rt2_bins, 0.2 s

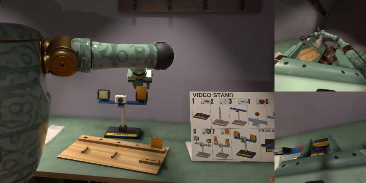R 501 -572 256, 69 -21 -70, -29 -96 0, 51. L 407 82 486, 3 -99 -10, -92 -7 39, 110. Camera -889 -308 626, 95 -17 -27, -17 -99 1

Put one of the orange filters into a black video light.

0 129 128 124 128 128 128 160 128 128 128 128 128 128 0
